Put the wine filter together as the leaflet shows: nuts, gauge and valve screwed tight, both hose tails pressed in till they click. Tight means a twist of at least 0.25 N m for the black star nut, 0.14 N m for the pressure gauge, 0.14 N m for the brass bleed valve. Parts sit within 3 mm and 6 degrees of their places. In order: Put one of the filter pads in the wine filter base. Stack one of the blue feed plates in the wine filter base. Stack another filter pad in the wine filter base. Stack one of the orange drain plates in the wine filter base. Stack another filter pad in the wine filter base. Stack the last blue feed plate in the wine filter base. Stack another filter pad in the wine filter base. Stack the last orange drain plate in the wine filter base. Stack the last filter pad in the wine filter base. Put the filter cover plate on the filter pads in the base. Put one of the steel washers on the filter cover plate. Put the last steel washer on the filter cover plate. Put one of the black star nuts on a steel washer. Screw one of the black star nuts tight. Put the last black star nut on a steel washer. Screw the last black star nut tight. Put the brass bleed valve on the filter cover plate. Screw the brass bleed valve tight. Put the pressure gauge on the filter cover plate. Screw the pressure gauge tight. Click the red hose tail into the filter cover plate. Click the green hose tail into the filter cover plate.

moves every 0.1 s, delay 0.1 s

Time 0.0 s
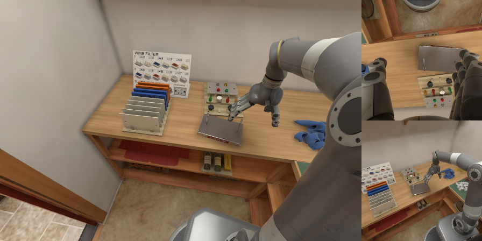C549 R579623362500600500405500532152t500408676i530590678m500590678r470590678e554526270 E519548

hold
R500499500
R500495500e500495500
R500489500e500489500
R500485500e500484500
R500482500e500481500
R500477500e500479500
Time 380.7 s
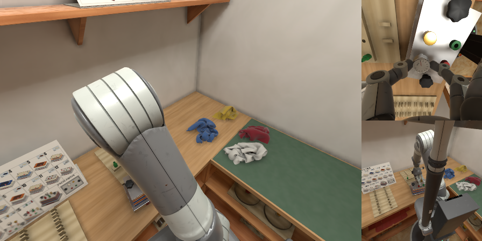C541 R446673353504600497575495434035t500468676i530624657m500527678r470625657e479535294 E465541

R500499500500503500500i500492507m500471488r500492506
R500499500500511500500t500520494i500492506m500470488r500492506
R500499500500515500500i500492505r500492505
R500499500500510500500r500492505
Rt500520493i500499500r500492505
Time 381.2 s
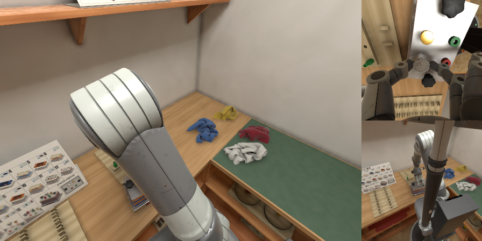C541 R446673353503600496566495425032t500470675i530609670m500525678r470611667e478535293 E465541

Rr500492504
Rr500492504
Rt500512497i500504498m500481494r500497502
Rt500502499i500502499m500497499r500504498
Rt500499500i500501499m500501500
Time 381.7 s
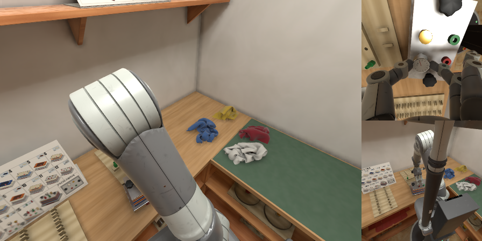C541 R446673353503600496564495424032t500470676i530603674m500525678r470600673e478535293 E465541

R501500501t500498500m500502500r500504498
Rt500497500m500503500r500502499
Rt500495500i500504498m500506500r500504498
R500500499t500495500i500512492m500506500r500511493
Rt500498500i500514490m500504500r500513491
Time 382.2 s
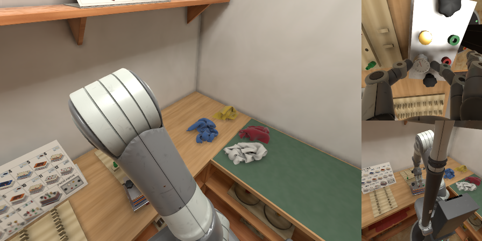C541 R447673353503600496564495423041t500466676i530604672m500530678r470606670e478535293 E465541

Rr500513491
Ri500510492r500509493
Ri500508493r500505495
Rr500502498
hold
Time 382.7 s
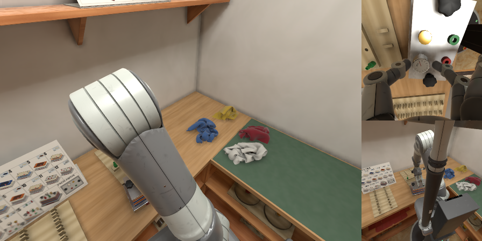C541 R447673353503600496563495423047t500464676i530622659m500534678r470621660e478535293 E465541

Ri500504496r500503497
Rr500505496
R500498500
R500492500
R499484502500499500500
R497475506500498499500
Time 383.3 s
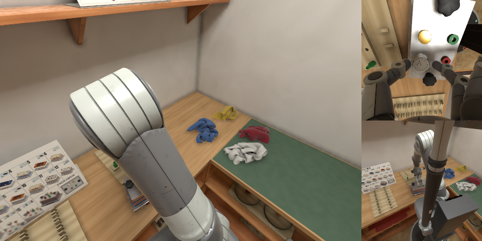C541 R447672353503600496563495423047t500464676i530621660m500534678r470623659e479535293 E465541

R492473514500496498500
R484482530500494497500
R478494542500494497500
R475504546500495498500
R476509545500495500500e472524531
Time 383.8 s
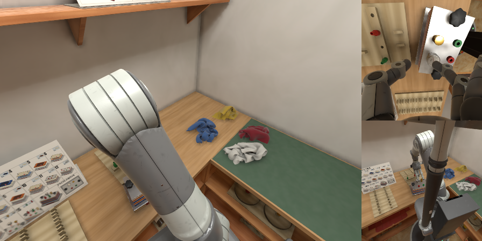C541 R440661365507600497569493428047t500464676i530621660m500534678r470623658e475537296 E465541

R478512544500495500500e476526534
R478516544500495501500e477529533
R478520543500495501500e479532533
R480525540500494501500
R482531535500493502500
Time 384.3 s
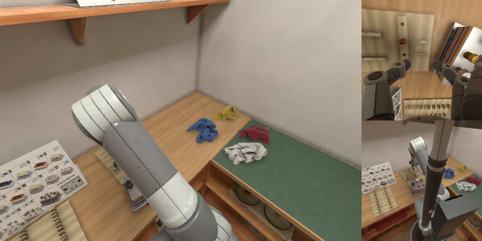C541 R427669389509600496576491435047t500464676i530621660m500534678r470623658e460553314 E465541

R486535528500494503500
R492536515
R498529504500499502500
R500515500
hold
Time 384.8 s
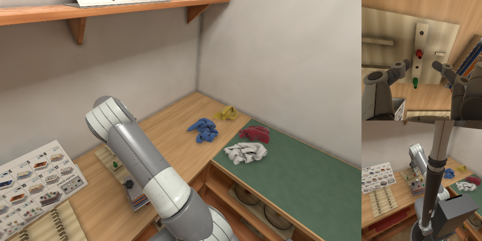C541 R421685401508600495581491442047t500464676i530621660m500534678r470623658e454569327 E465541

hold
R500499499501500500500
hold
R500500500
R501504501t500506500i500503497m500493500r500501499
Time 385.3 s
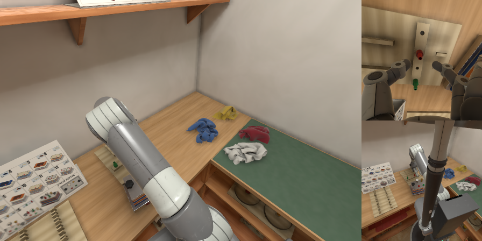C541 R421687401507600496581492442047t500464676i530621660m500534678r470623658e454569327 E465541

R501513501t500502500m500498500
R500519501t500507498i500501499m500489497r500499500
R499520500t500505500i500504496m500495500r500502498
R500517500
R501512500t500503501m500498501
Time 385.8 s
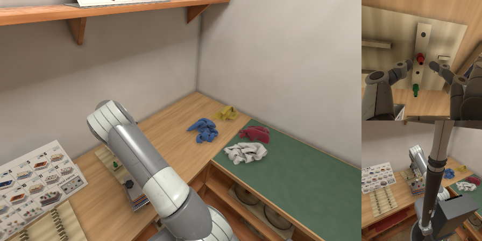C541 R421694401507600495581492442033t500469675i530620661m500525677r470620661e452573329 E465541

R500507500t500504500m500497500
R500504500t500501500
R500502500t500508498i500502498m500487496r500501499
Rt500501500i500504496m500499500r500503497
Rt500507498i500502498m500490497r500501499
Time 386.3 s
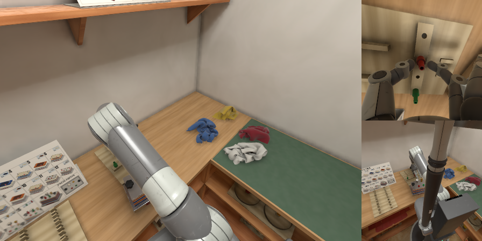C541 R421698402507600496581492442023t500474675i530620661m500520677r470621660e452575330 E465541

Rt500499501i500505496m500506502r500505496
Rt500499501
Rt500502501i500506495m500500502r500504496
Rm500497501
Rt500504500m500496500
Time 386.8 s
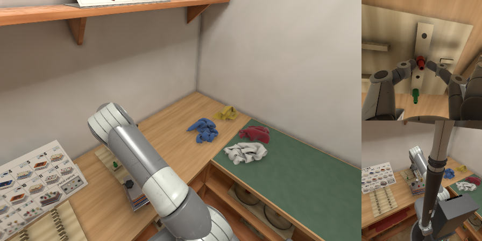C541 R421698401507600496581492442021t500476675i530622659m500521678r470624657e452575330 E465541

Rt500504500m500495500
Rt500504500m500495500
Rt500504500m500495500
Rt500501500m500497499
Rt500508496i500497502m500485493r500495504
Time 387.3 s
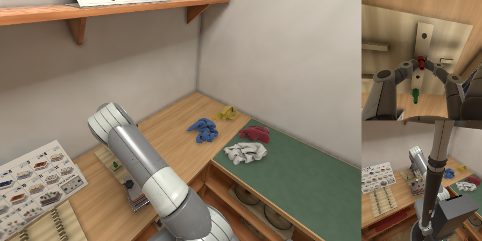C541 R421698402507600496581492442010t500481676i530625657m500515679r470625657e452575330 E465541

Rt500515493i500494505m500475487r500493506
Rt500519491i500493506m500471485r500493506
Rt500518492i500492506m500473486r500492506
R500497500i500492506m500473486r500492506
R500494500i500492506r500492505
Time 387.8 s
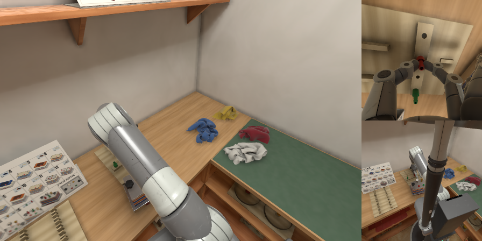C541 R421698401507600496581492442006t500483675i530619662m500512677r470618662e452575330 E465541

R500491500i500492505r500492505
R500489500i500492505r500492505
R500485500i500492505r500492505
R501479499i500492504r500492505
R502470498500499500500i500494503r500491504
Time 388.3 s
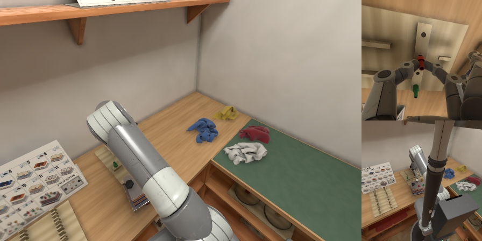C541 R421694401506600496581492442005t500483675i530606671m500512677r470606670e453572328 E465541

R504464493
R510463482500498500500i500495502r500495502
R516464472500497500500
R518467467500497500500
R520471464
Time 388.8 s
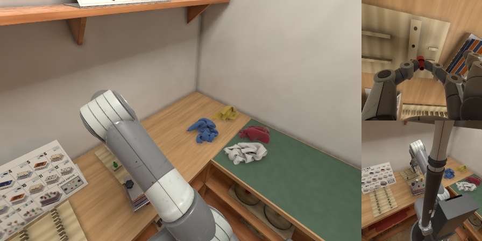C541 R425674394506600497583494445005t500483675i530596676m500512677r470595676e459557318 E465541

R521475462499498499500
R522478461499497499500e528470473
R522480460
R523481459499498499500
R523483458499498499500
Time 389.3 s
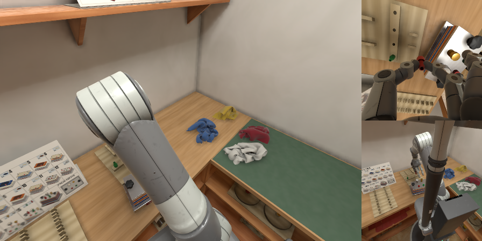C541 R437661373505600498585494448005t500483675i530595676m500512677r470595676e474539302 E465541

R523486458499498499500
R524489457499498498500
R524492457499498498500
R524497457498497499500
R521506462498497499500
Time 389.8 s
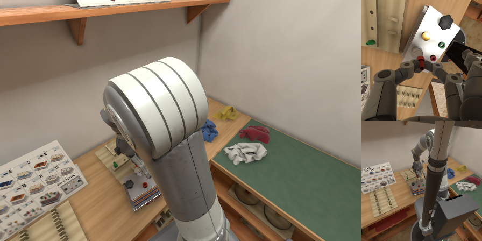C541 R450653350506600498587494452005t500483675i530595676m500512677r470594676e496528287 E465541

R514518476499498498500
R506522488499499498500
R501514496
hold
hold
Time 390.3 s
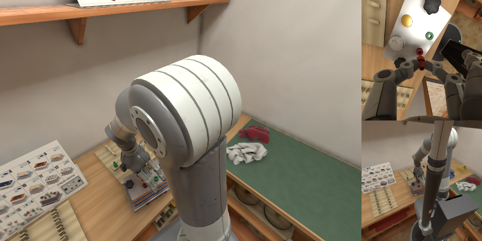C541 R457660338508600497589491455005t500483675i530595676m500512677r470594676e502527284 E465541

hold
R500509500
R501519500499500501500
R501519500
R501515500
